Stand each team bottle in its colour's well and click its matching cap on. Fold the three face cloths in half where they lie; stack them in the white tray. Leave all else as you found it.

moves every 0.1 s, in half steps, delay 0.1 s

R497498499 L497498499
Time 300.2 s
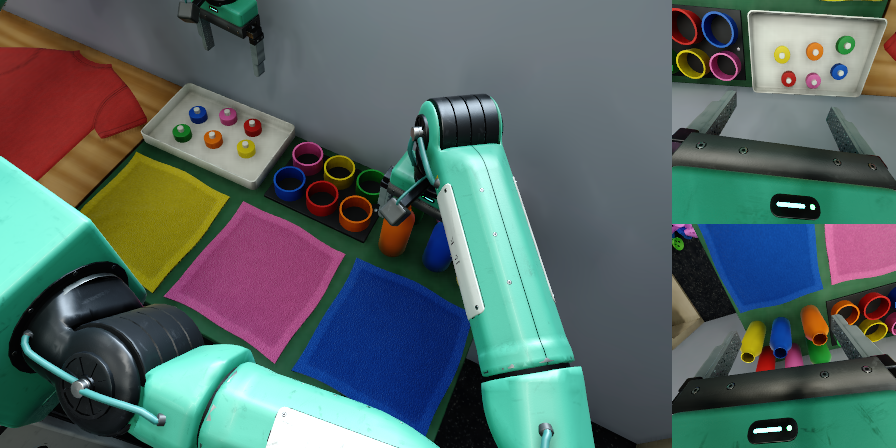C559 R537648338501600499417501556110e544608246 L457650430500600500417500555110e367608449

R498500505500502500500
R496502512500508500493
R496506525500514500500
R496512539500522500495
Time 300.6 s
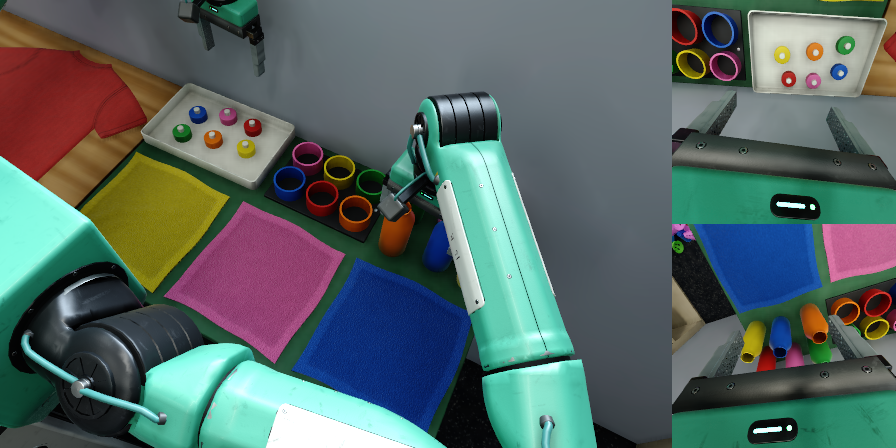C559 R536649341500600499420501560103e545606249 L457650430500600500417500555110e367608449

R496516550500528500500
R495518554500532500494
R496520556500534500500
R496522556502534499494
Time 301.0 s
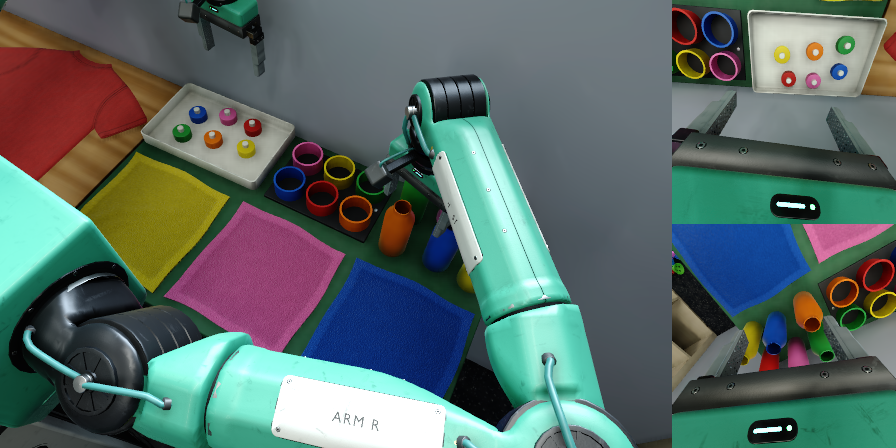C559 R536654353500600499437501578092e547602261 L457650430500600500417500555110e367608449

R497528552502534499500e506482555
R497538546500532500495
R497542535502530499500
R497544522502528499500
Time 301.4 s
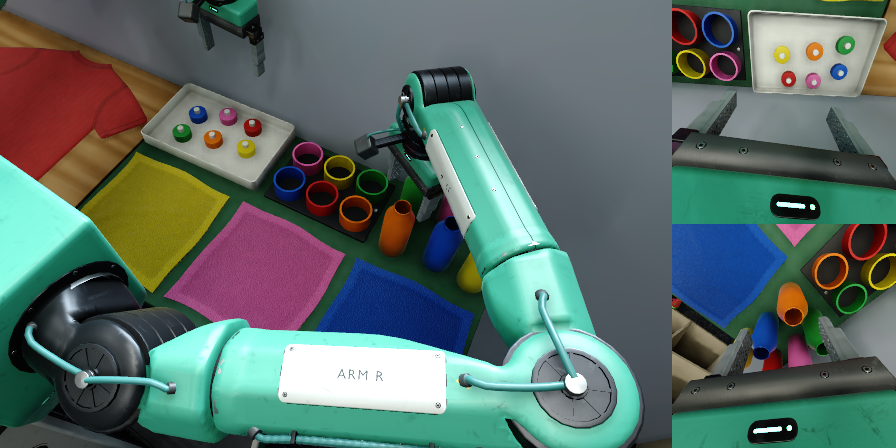C559 R536662363500600499458501591081e548600271 L457650430500600500417500555110e367608449

R497536510503522501500
R497526503500516500500
R497514499500510500500
R496504499500504500497
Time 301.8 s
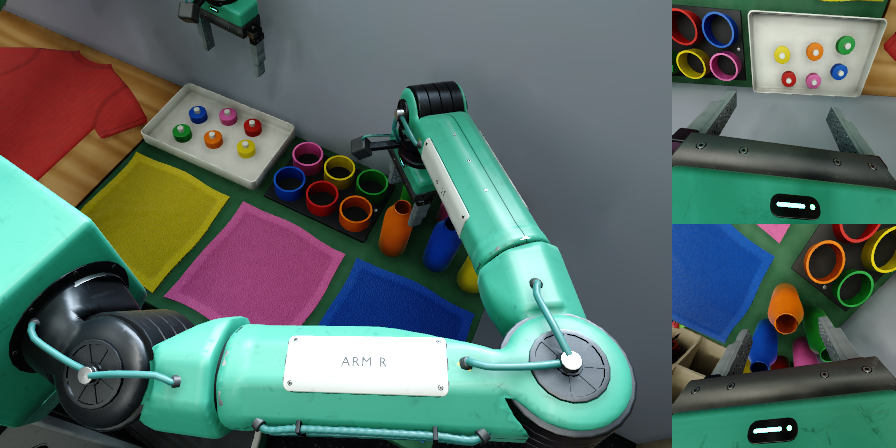C559 R536669365500600500471500596080e549602273 L457650430500600500417500555110e367608449

R496498499500500500497
hold
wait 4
R497496499
R495494498
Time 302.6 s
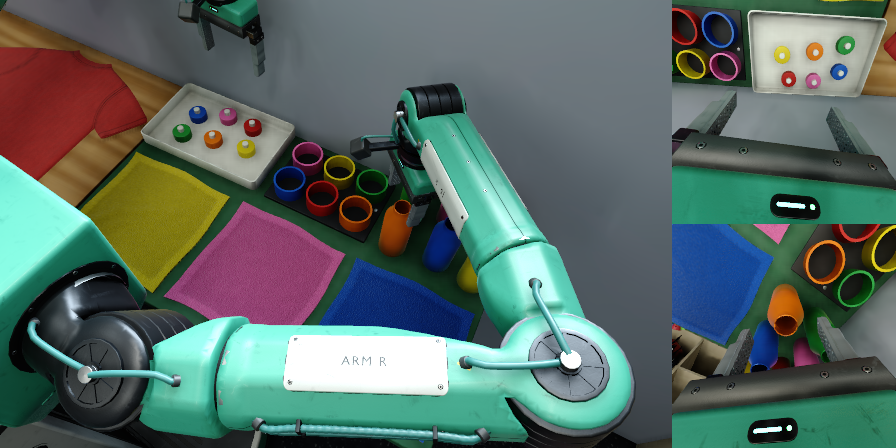C559 R536669365500600500471500596078e549602273 L457650430500600500417500555110e367608449

hold
hold
R498500501
R498512501
R499528503
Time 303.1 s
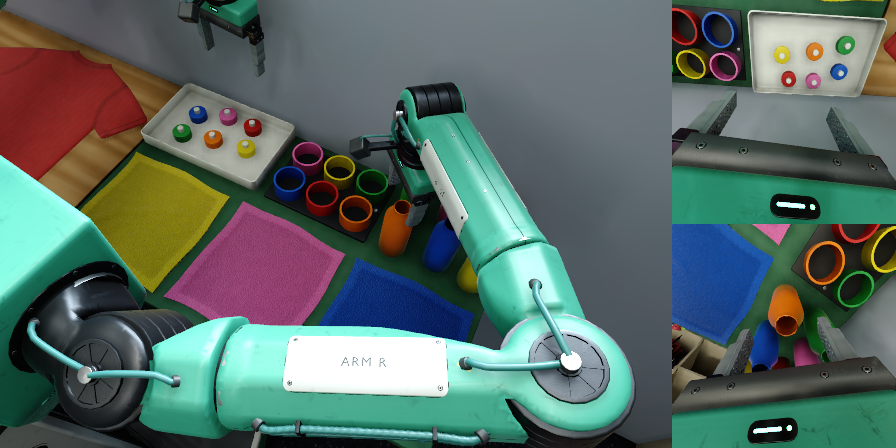C559 R536670365500600499471500596078e549602273 L457650430500600500417500555110e367608449

R501544502502500499500e502508512
R501556502
R498560501
R497560499
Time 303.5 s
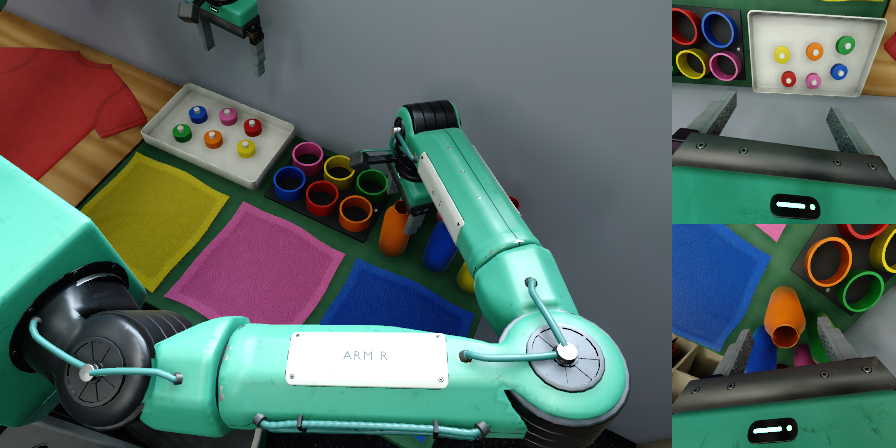C559 R536682365500600500471500596078e550605275 L457650430500600500417500555110e367608449

R496548499
R496534499
R497516499
hold
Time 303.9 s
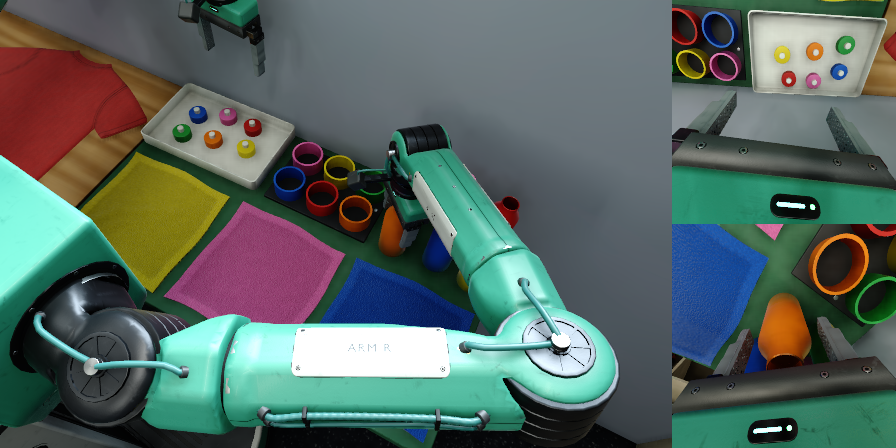C559 R536690365500600500471500596078e550608277 L457650430500600500417500555110e367608449

hold
R497496499500500500496
hold
hold
R498498501500500500496
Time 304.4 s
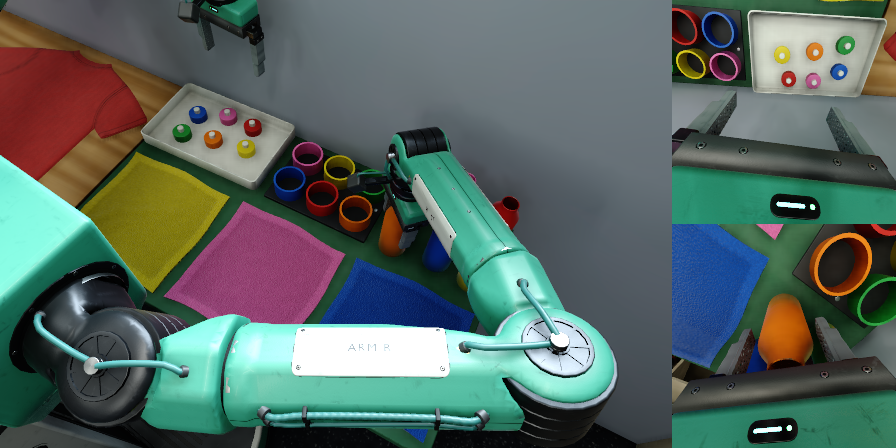C559 R536690365500600500471500596074e550608277 L457650430500600500417500555110e367608449

hold
R497498499500500500496
hold
R497498499502500499496
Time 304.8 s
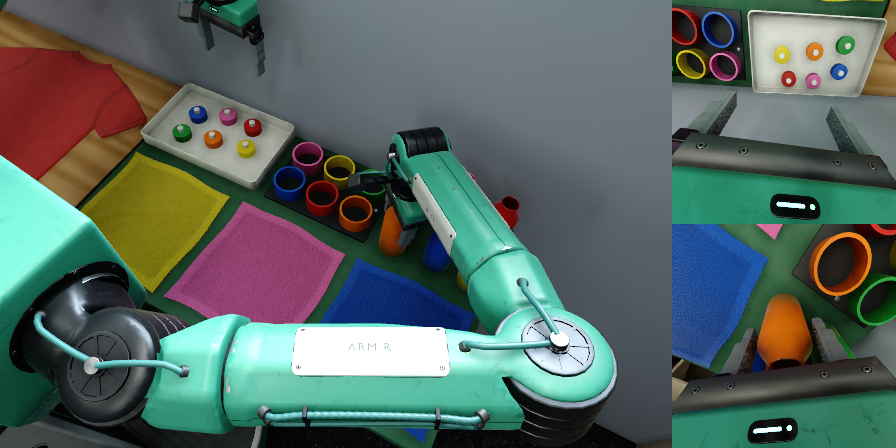C559 R536690365500600500471500596066e550608277 L457650430500600500417500555110e367608449

hold
R497498499499500498496
hold
R496496501500500500496
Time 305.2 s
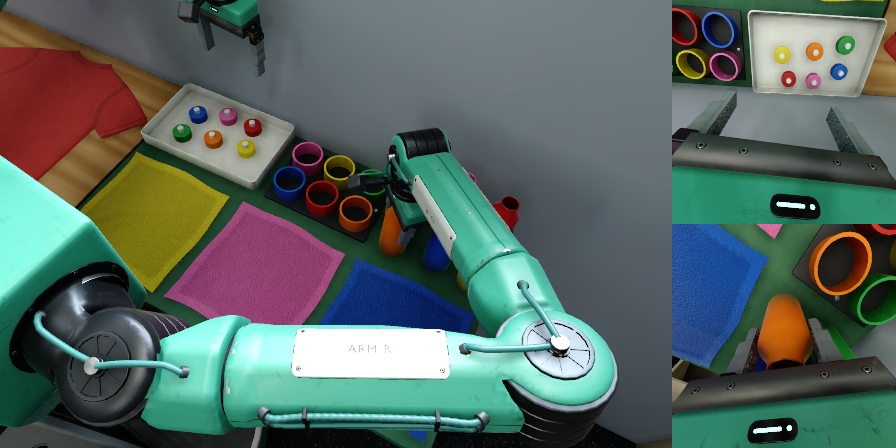C559 R536690365501600500471500596058e550608276 L457650430500600500417500555110e367608449

hold
R497498499500500500496
hold
hold
hold
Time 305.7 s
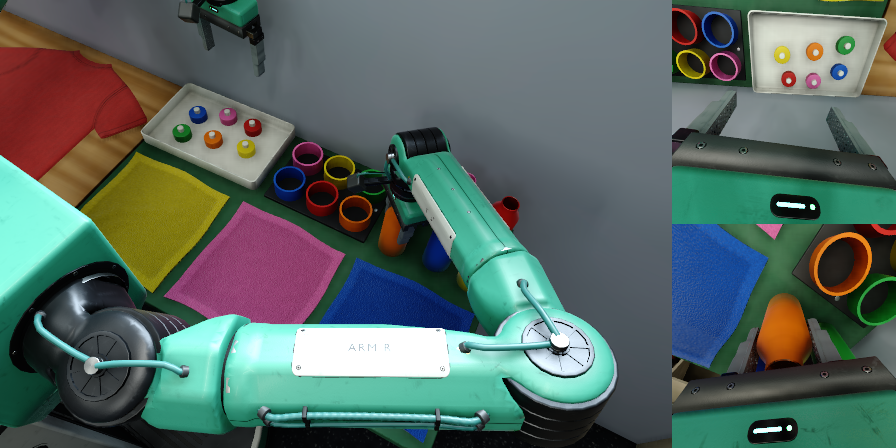C559 R536690365500600500471500596055e550608276 L457650430500600500417500555110e367608449

hold
R497486499
R497474499
R498458501e497482499
R496444501e496478501
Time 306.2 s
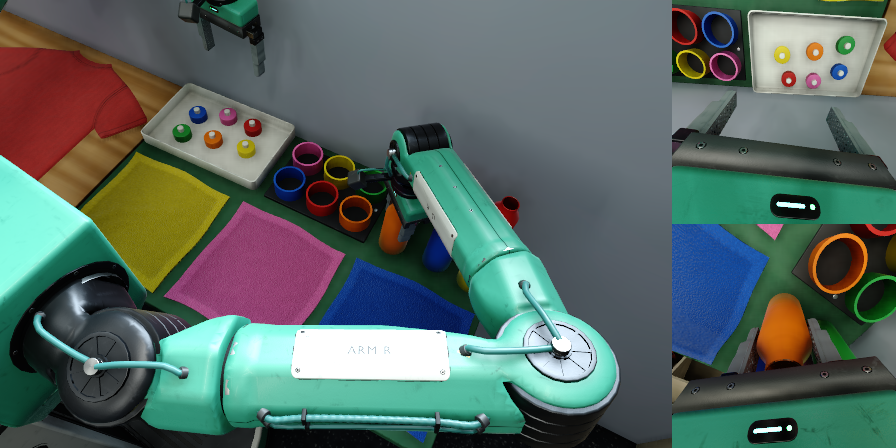C559 R536684365500600501471499596055e550606275 L457650430500600500417500555110e367608449

R491434503e496478501
R486436507e496478508
R468456524e496476533
R450480538
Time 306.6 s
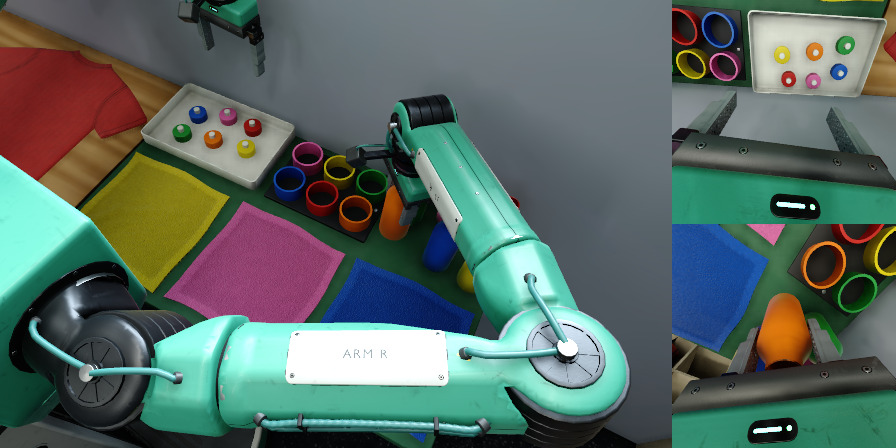C559 R531673369500600500471500596055e549601277 L457650430500600500417500555110e367608449

R442494545498500501500
R441498543
R447504537
R455512530
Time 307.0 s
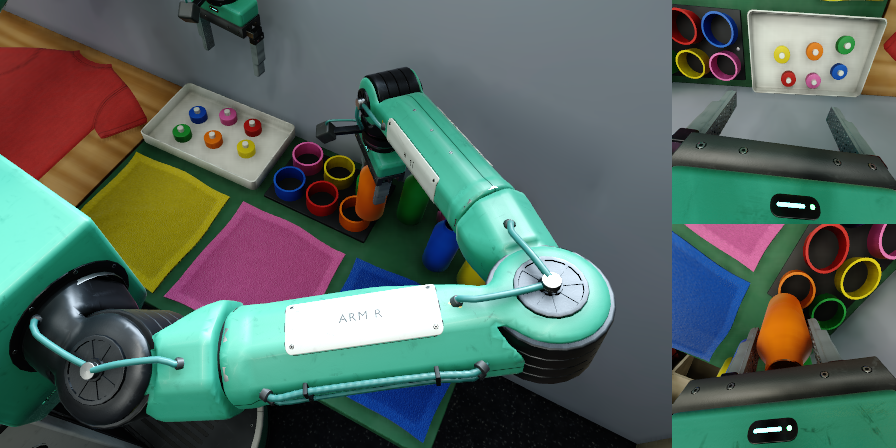C559 R521673378500600500471500596055e548599290 L457650431500600499417500555110e367608449

R472518518e496500537
R488518508e497500522
R496510501
hold
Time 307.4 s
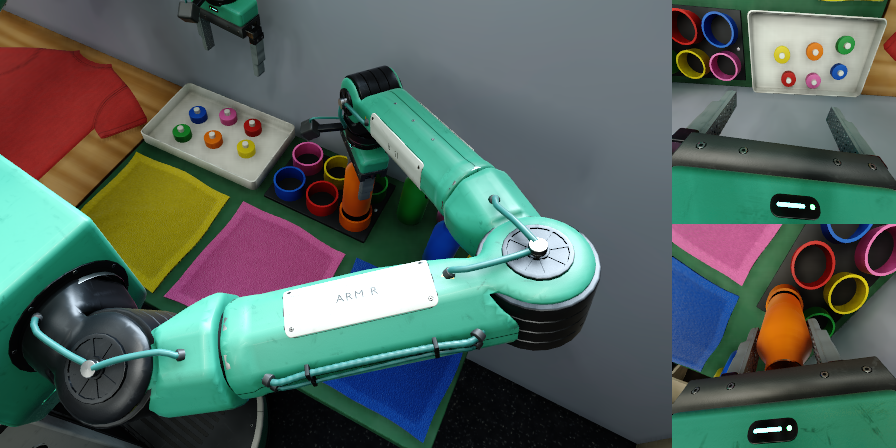C559 R517677380500600500471500596055e548599295 L457650430500600500417500555110e367608449

hold
hold
R497500499
R500504500
R500508500
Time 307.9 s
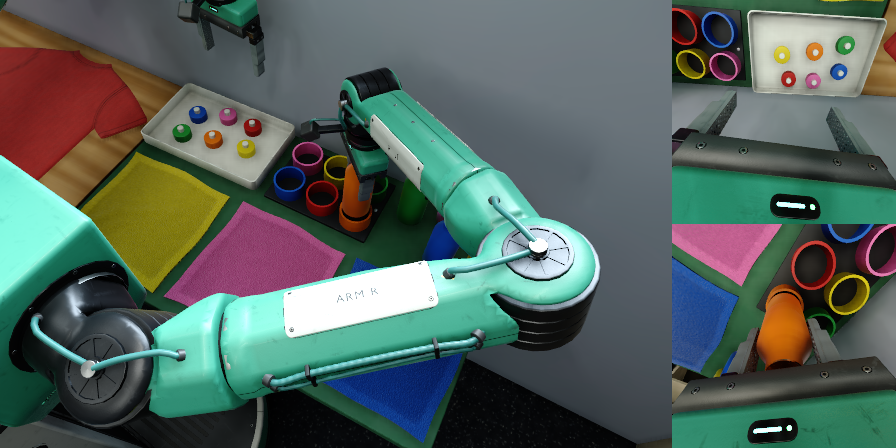C559 R518678380500600500471500596055e548599295 L457650430500600500417500555110e367608449

R500510500
R499508498
R497508499
R497508499
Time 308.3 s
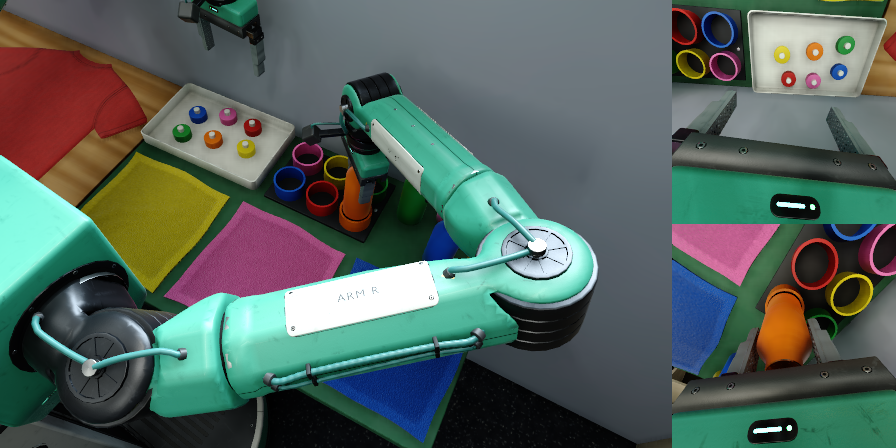C559 R518680380500600500471500596055e548600296 L457650430500600500417500555110e367608449

R497508499
R497508499
R497510499
R497510499
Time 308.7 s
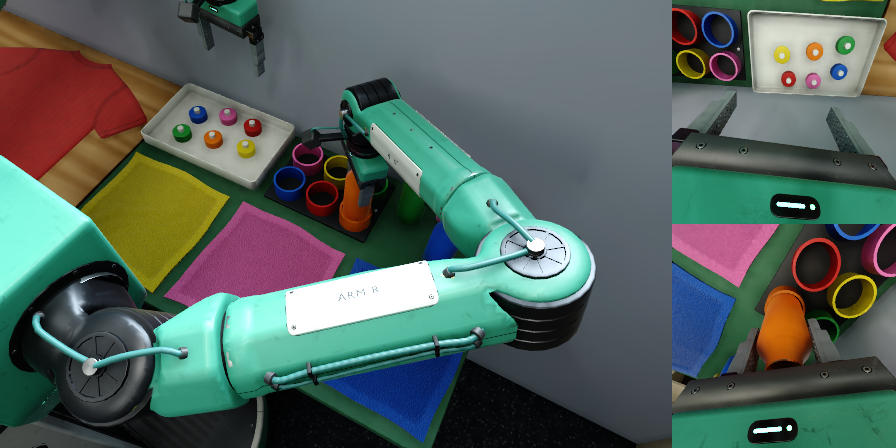C559 R518683380500600500471500596055e548601296 L457650430500600500417500555110e367608449

R498508501
R498508501
R497508499
R497508499
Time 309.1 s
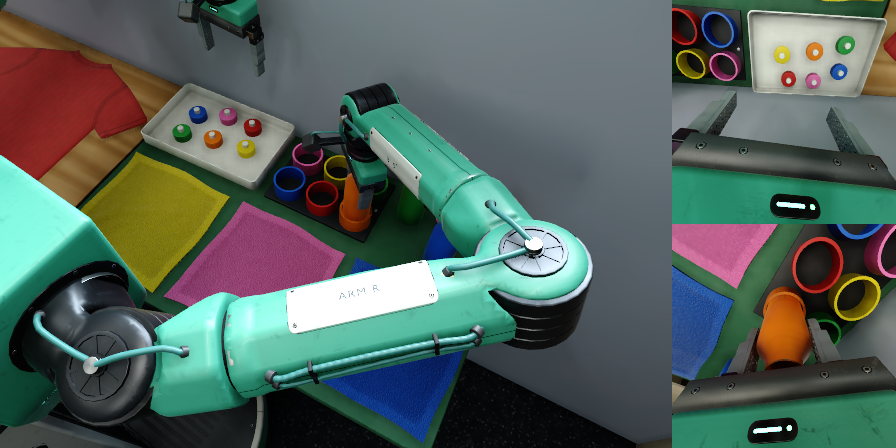C559 R518685380500600500471500596055e548602297 L457650430500600500417500555110e367608449

R497508499
R497510499
R497510499
R497508499
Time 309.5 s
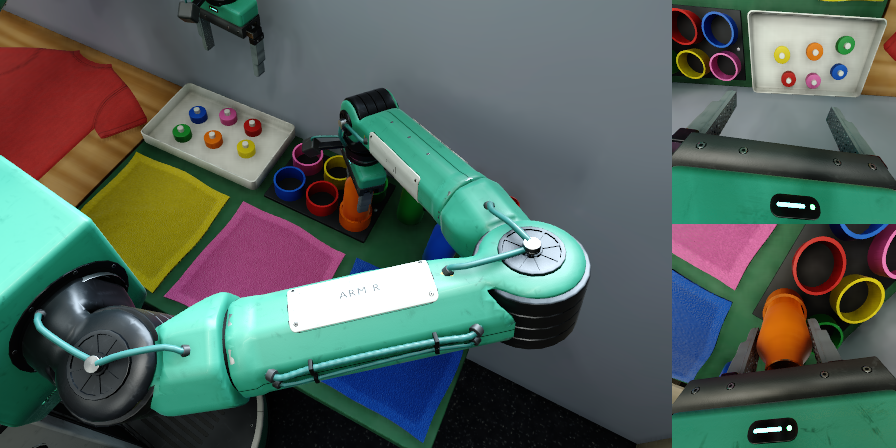C559 R518688380500600500471500596055e549604297 L457650430500600500417500555110e367608449

R497508499
R497510499
R497498499
hold
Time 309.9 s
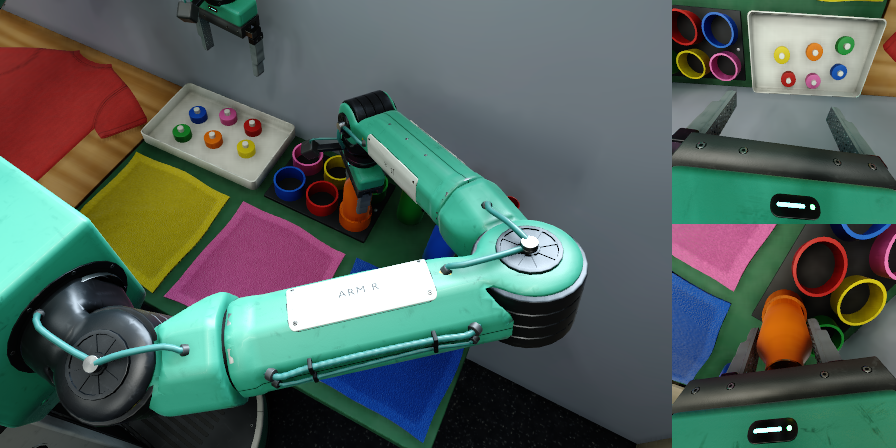C559 R517689380500600500471500596055e549604297 L457650430500600500417500555110e367608449

hold
hold
hold
hold
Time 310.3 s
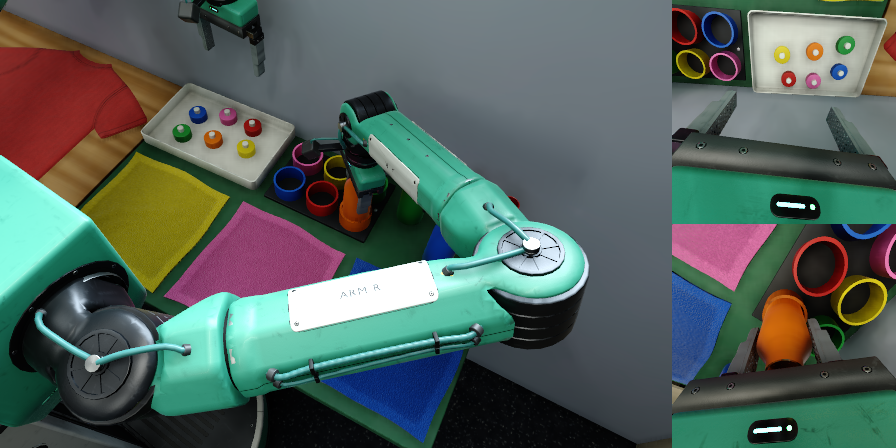C559 R518689380500600500471500596055e549604297 L457650430500600500417500555110e367608449

R500498500500500500524
hold
hold
hold
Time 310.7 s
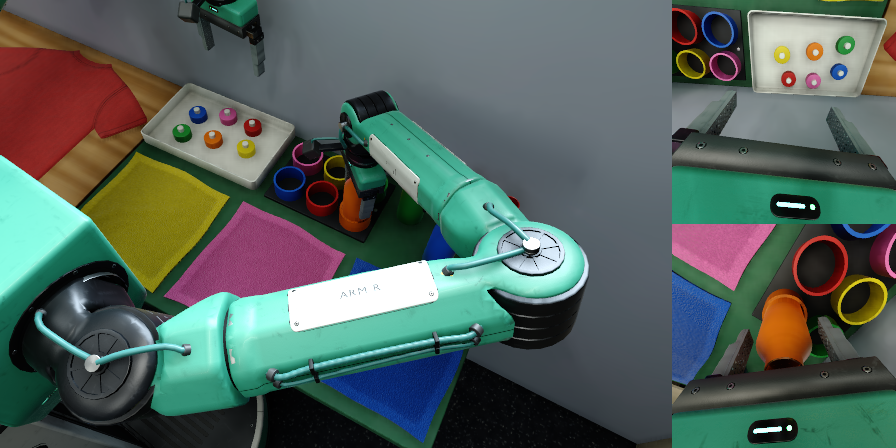C559 R518689380500600500471500596079e549604297 L457650430500600500417500555110e367608449

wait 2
R497488499
R497474499
R497458499
R497446499
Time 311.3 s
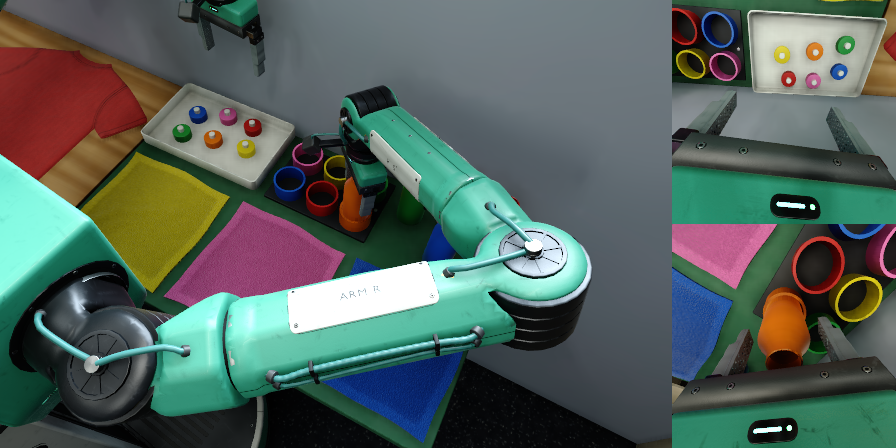C559 R518684380500600500471500596079e548602296 L457650430500600500417500555110e367608449

R497430499
R499422498e493468492
R515430501
R537442504499500498500
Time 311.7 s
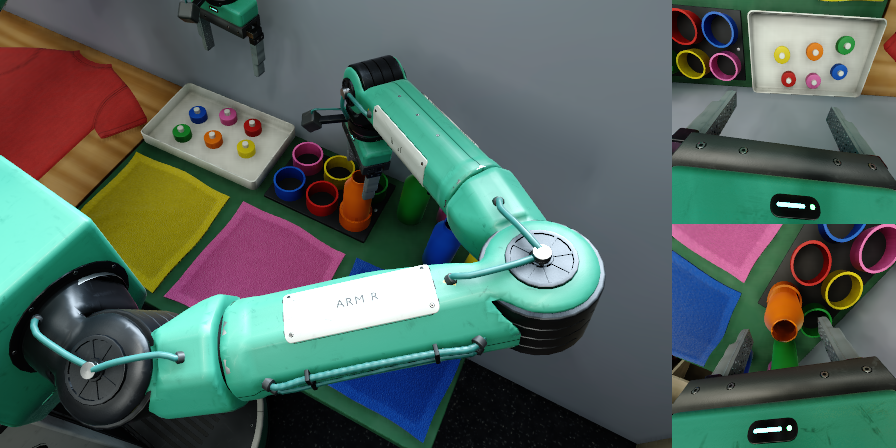C559 R519668381500600500471500596079e547596293 L457650430500600500417500555110e367608449

R559466505
R573488509
R579500509
R577502510e502506499
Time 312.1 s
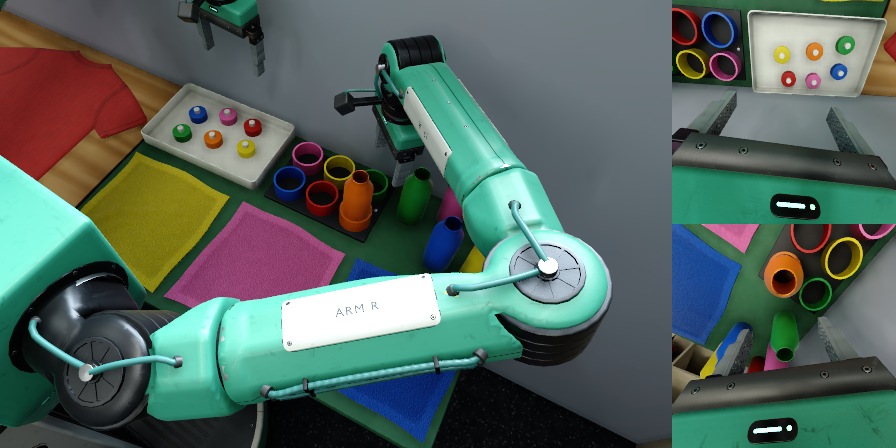C559 R537664382500600500471500596079e548598291 L457650430500600500417500555110e367608449

R566508507
R549514507
R528520503
R511518501
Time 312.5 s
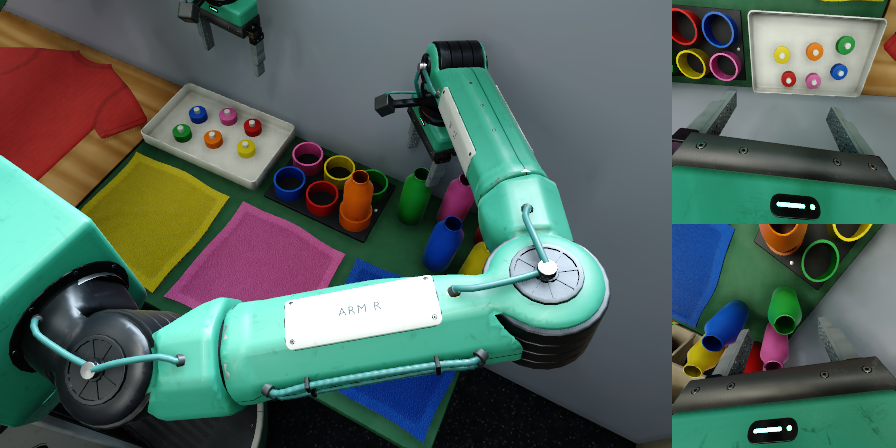C559 R547668384500600499471501596079e548599291 L457650430500600500417500555110e367608449

R500510500
R497502499
hold
hold
R496512499
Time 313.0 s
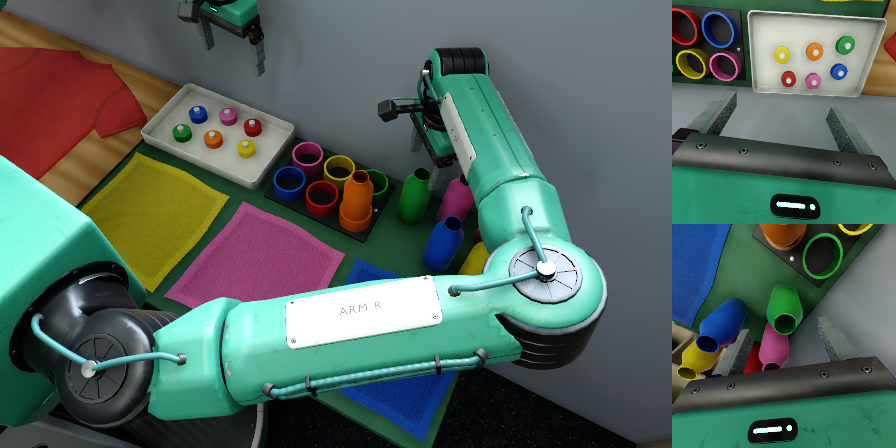C559 R547669384500600500471500596079e549600291 L457650430500600500417500555110e367608449

R496528499502500499500
R496544499
R497554499
R497560499e502520518
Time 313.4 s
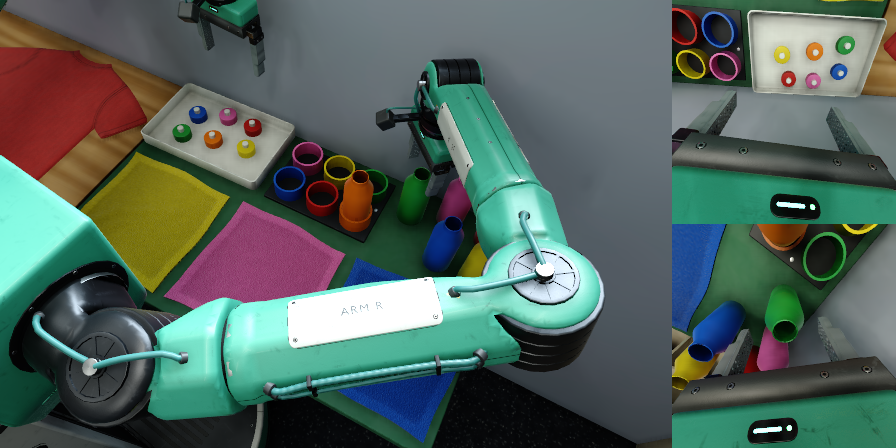C559 R547677384500600500471500596079e549604292 L457650430500600500417500555110e367608449

R496558499e501518516
R496546499e502520512
R497532499e501516510
R497516499e501510508
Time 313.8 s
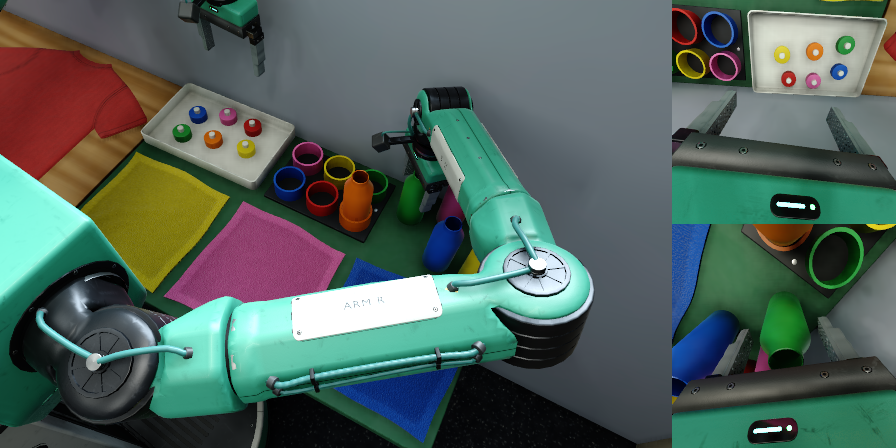C559 R547690383500600500471500596079e550608294 L457650430500600500417500555110e367608449

Re499500504
hold
R498496501500500500496
hold
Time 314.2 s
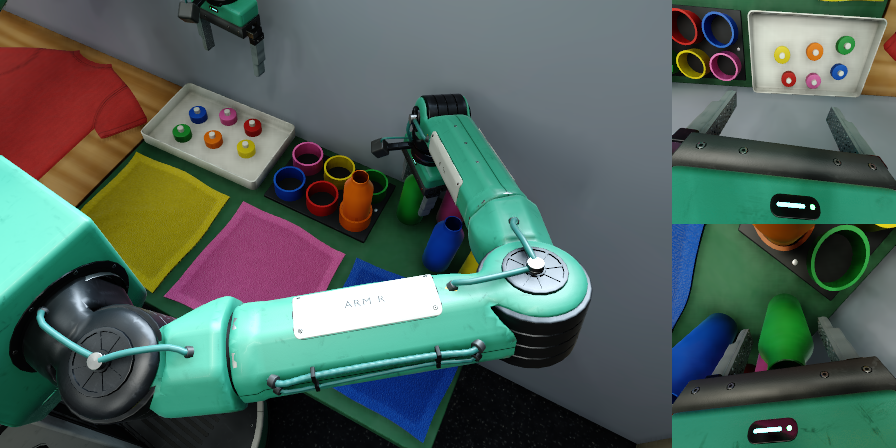C559 R547690384500600500471500596075e550607294 L457650430500600500417500555110e367608449

R497498499500500500496
hold
R497498499500500500496
hold
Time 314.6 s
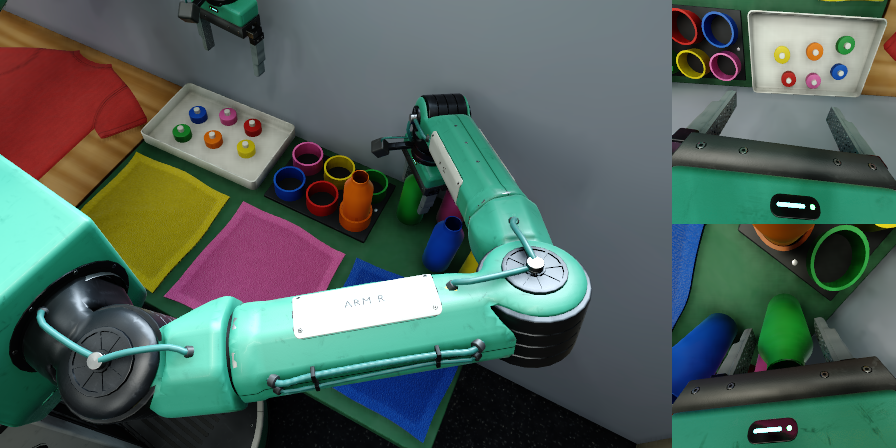C559 R547690384500600500471500596067e550607294 L457650430500600500417500555110e367608449

R497496499500500500496
hold
R497498499500500500496
hold
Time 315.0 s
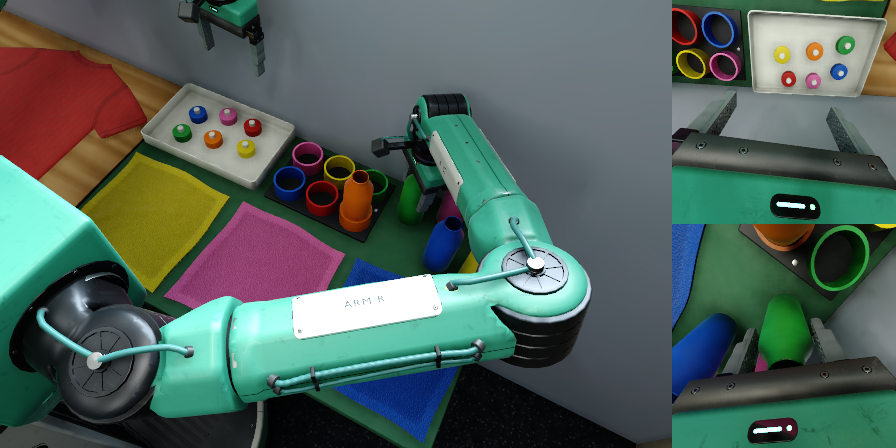C559 R547690384500600500471500596059e550608294 L457650430500600500417500555110e367608449

R498498501500500500496
hold
R497498499500500500496
hold
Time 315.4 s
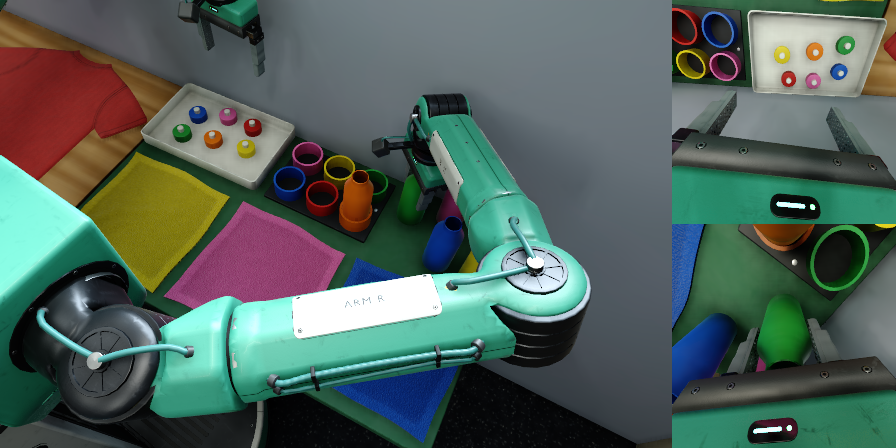C559 R547690384500600500470500596055e550608294 L457650430500600500417500555110e367608449

hold
hold
R497486499
R497474499
R497458499
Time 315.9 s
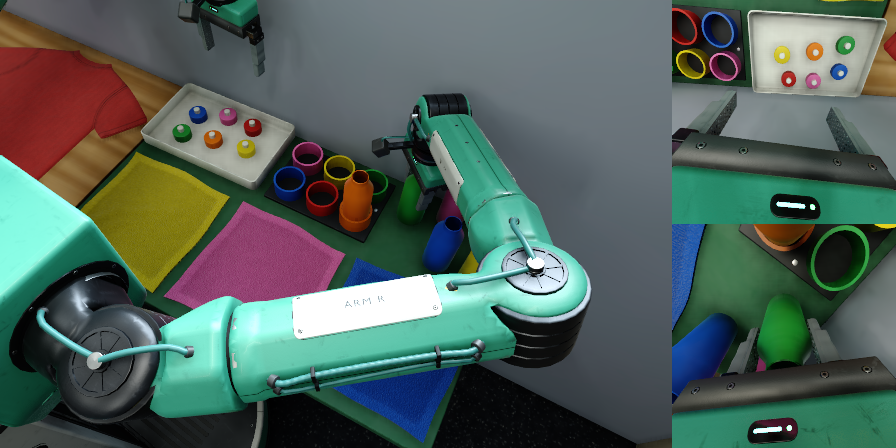C559 R547688383500600500471500596055e550607293 L457650430500600500417500555110e367608449

R496444501
R491434503
R482436510
R463456523
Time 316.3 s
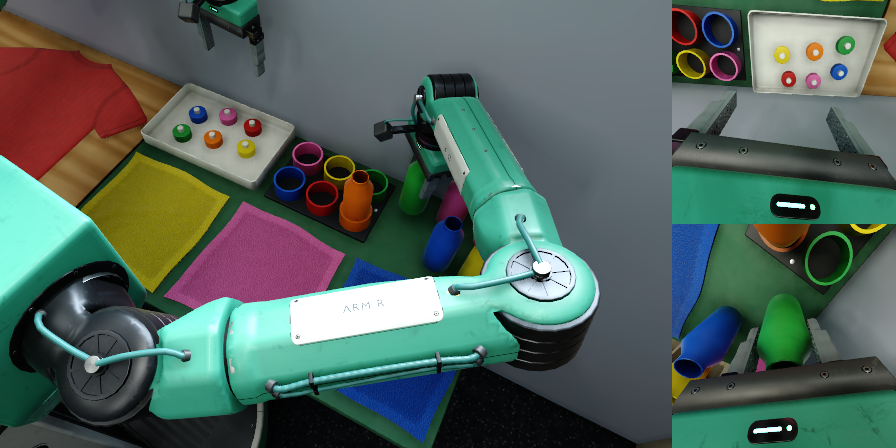C559 R545675385500600500471499596055e549602292 L457650430500600500417500555110e367608449

R446478535e490482546
R438494540e487484555
R438498540
R446506535
